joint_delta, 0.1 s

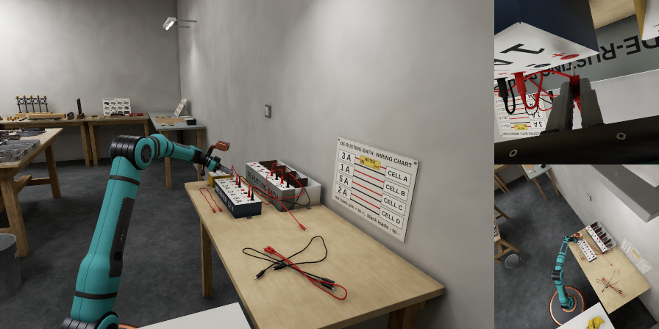R joints -44 26 83 -69 69 103, 833 482 111, 77 -47 -43, 52 85 0, 10. Camera 77 -890 619, 51 81 -28, 85 -53 1

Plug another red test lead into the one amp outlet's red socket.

R500502505497497507490
